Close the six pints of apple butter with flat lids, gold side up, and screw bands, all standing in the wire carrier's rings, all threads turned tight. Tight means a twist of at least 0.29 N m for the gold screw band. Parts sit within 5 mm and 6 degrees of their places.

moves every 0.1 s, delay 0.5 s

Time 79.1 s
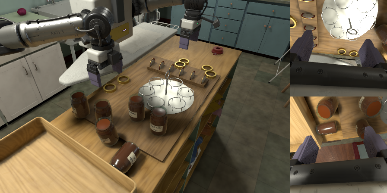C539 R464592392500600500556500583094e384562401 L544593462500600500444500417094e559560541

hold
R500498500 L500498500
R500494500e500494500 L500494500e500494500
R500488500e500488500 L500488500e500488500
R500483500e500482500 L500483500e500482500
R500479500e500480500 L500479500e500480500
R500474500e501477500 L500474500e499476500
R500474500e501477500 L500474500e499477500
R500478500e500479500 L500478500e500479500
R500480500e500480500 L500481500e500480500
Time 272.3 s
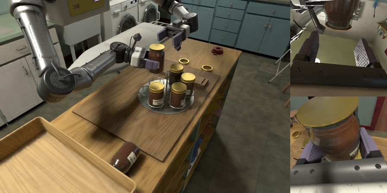C539 R511607447598515485484500401072e422595385 L521588461433522430571492430073e534574573

L537533533510504482500
L537532532510505482500
L538532533510505482500
L538532534510505483500e502493501
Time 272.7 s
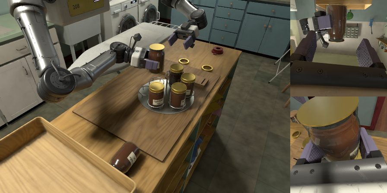C539 R510607447598515485484500401072e422595385 L535599473438545435566484426082e535569578

L538532534511505483500
L538532533511506483500
L538532533511507483500
L538531533512507484500
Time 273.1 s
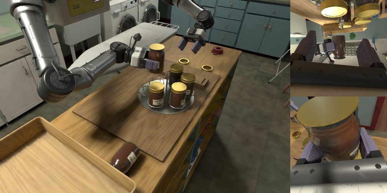C539 R510607447598515485484500401072e422595385 L550613487449567447556479420082e535566581

L539531533512507484500
L538531533512507484500
L537531533512507485500e503503490
L535531531512507485500e504504487
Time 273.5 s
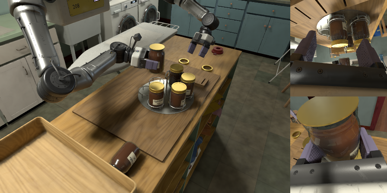C539 R510607447598515485484500401072e422595385 L568628503465587464542480412082e535564581

L530528525512506486500
L522524518510506489500
L513518510507504492500
L506512504505502495500
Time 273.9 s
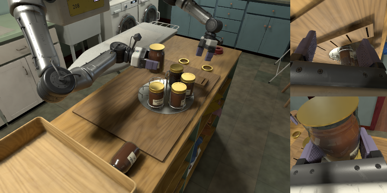C539 R510607447598516485484500401072e422595385 L584641517483597483529488405082e536566577

L502505501502501497500
hold
hold
hold
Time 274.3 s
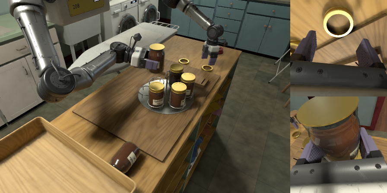C539 R510607447598515485484500401072e422595385 L593651526497600498520498402082e537568572

L501504499
L501508499
L500515498
L500520498
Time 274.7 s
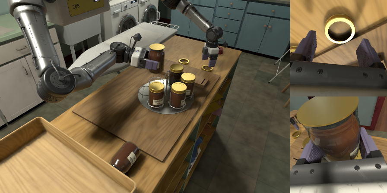C539 R510607447598515485484500401072e422595385 L594652526500600500519500402082e537569572

L500521499501500500500
L501518499
L501512500
L501509500
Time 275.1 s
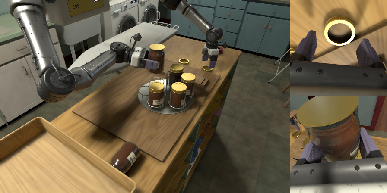C539 R510607447598515485484500401072e422595385 L594654526500600500519500402082e537570571

L500509500501499500475
hold
L500508500503499499500
hold
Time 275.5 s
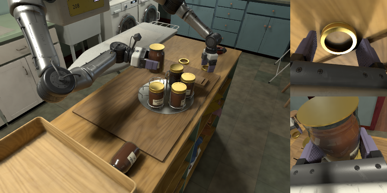C539 R511607448598515485484500401072e422595385 L594661525500600499519499402082e536574566

hold
hold
hold
hold
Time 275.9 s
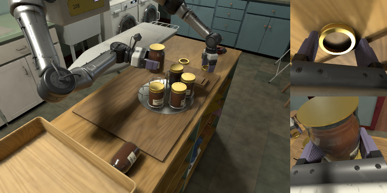C539 R511607447598515484484500401072e422595385 L594661524499600497518497402070e536575566

L499505505
L498500505
L498490505
L497480500
L494469492500499500500e504480516
L487465487500497500500
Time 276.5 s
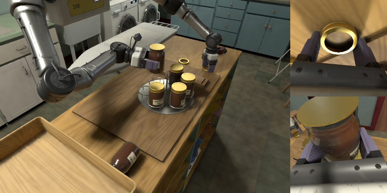C539 R511607447598515485484500401072e422595385 L594661524500600497519497402069e536575566

L478463480500496500500
L471463475499496501500
L468463471499496501500
L468463470500495501500
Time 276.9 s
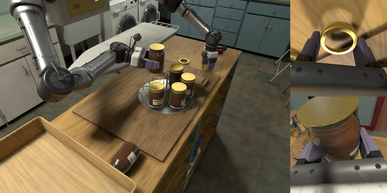C539 R511606447598515485484500401072e422595385 L593654524500600500520500402069e537570570

L467463470500495500500
L467463470499495500500e505487498
L467464470499495501500
L468463469500495501500
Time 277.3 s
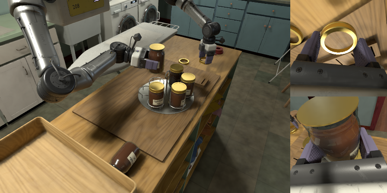C539 R511607447598515485484500401072e422595385 L582639515500600500525500403069e537563577

L467463469500495501500
L467463469500495500500
L468464470500495500500
L467463469499495501500
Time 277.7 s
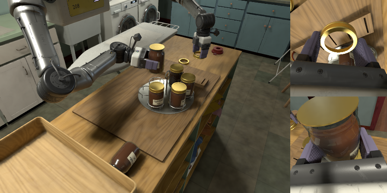C539 R510607447598515485484500401072e422595385 L568624502500600499533499405069e539558577

L467464470499495501500e508489476
L467463470500495500500
L468464470500496500500
L467464469500496501500
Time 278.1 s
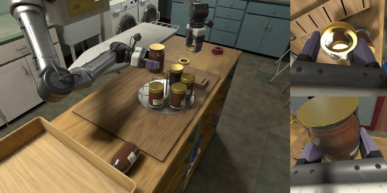C539 R510607447598515485484500401072e422595385 L556610491501600499539499408069e541556573

L466468469500495501500
L465472468500495500500
L463480466499495500500
L461488464499495500500e498495453
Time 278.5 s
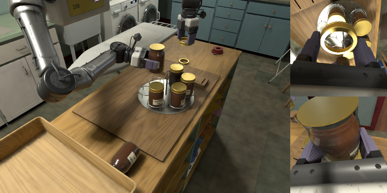C539 R511607447598515485484500401072e422595385 L541593477500600499546499411069e545551559

L460496464500495500500e496498454
L462500465500495500500
L469505472499496501500
L479506480499496501500
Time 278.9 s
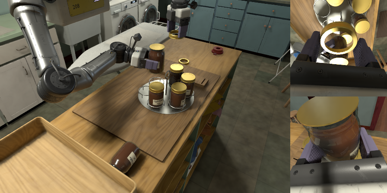C539 R511607447598515484484500401072e422595385 L528582466500600499551499414069e546548547

L489506490
L495505495
L499503499500499500500
hold
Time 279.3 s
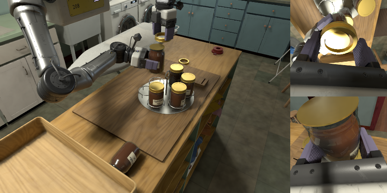C539 R510607447598515484484500401072e422595385 L512580451500600498557499418069e545548528

L501500500
hold
hold
L500503500
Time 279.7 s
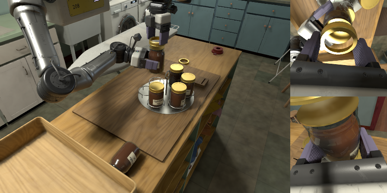C539 R511607447598515485484500401072e422595385 L508583447500600498560499420069e543550521

L500506501501500500500
L500509501502500500500
L501510500
L501511500
L500510500
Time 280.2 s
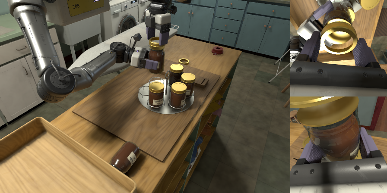C539 R511607447598515485484500401072e422595385 L508583447500600498560499420069e543550521

L500508500
L500505500
hold
hold
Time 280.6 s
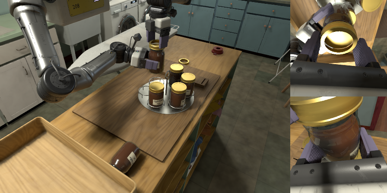C539 R510607447598515485484500401072e422595385 L508588447500600500560500420069e542552521

L500503500500517500500
L500503500500534500500
L500503501500547500500e501494500
L500503501500553500500
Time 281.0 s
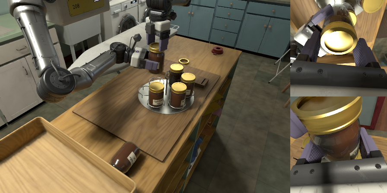C539 R510607447598516485484500401072e422595385 L508589447500600499560500420069e542553521

L500503501500555500500
L500503501501556499500
L500503501501556499500e501493499
L500503501501556499500
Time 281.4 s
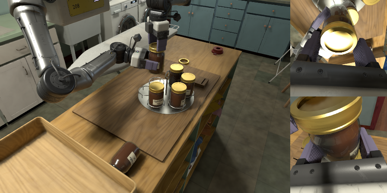C539 R510607447597516484484500401072e422595385 L508589447500600499534499406069e542553521

L501503501501556500500
L501504501501556499500
L501504500501556499500
L501503500501556499500e501493499
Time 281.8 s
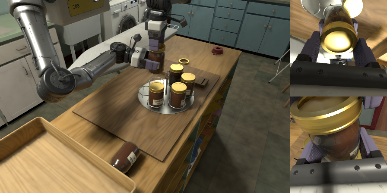C539 R510607447598516485484501401072e422595385 L508589448500600499449499414069e543549522

L501503500501556499500
L501503500500556498500
L501503500500557498500
L500503499499557499500
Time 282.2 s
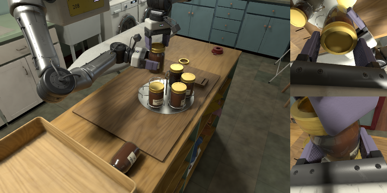C539 R511607447598515485484501401072e422595385 L508589448499600499406499466069e543548522

L501503499499556499500e500493498
L500503499499556499500
L500503499499556499500
L500503498499556499500
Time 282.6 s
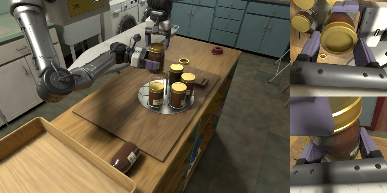C539 R510607447598514484484500401072e422596385 L508590448499600500410499543069e544546522

L499503498499556499500
L499503499499557499500
L499503499499557500500
L499503499500556500500e500494498
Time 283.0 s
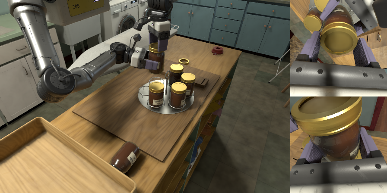C539 R510607447598515484484500401072e422595385 L509590448499600500477500597069e544543522

L499503499500556500500
L499503500500556499500
L499503500500556499500
L499503500500555499500
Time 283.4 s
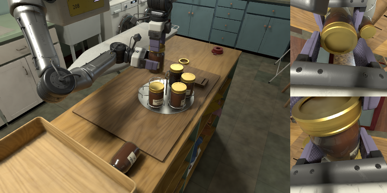C539 R510607447598515484484500401072e422595385 L509590447499600500553501585069e544542522

L499503500500548499500
L499503500500537499510
L500503501501522499508
hold
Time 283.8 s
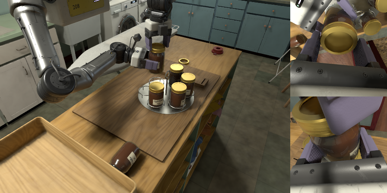C539 R510607447598515485484500401072e422595385 L508590447499600499595501532069e544540521

hold
hold
hold
L500499499500497500500
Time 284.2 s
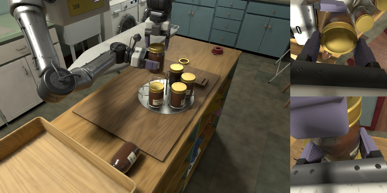C539 R510607447598515484484500401072e422596385 L508590447499600499595501470069e544540521

L500499499500484500500
L501500500500468500500e500498500
L501500500500455500500
L501500500500448500500
L501500500500445500500
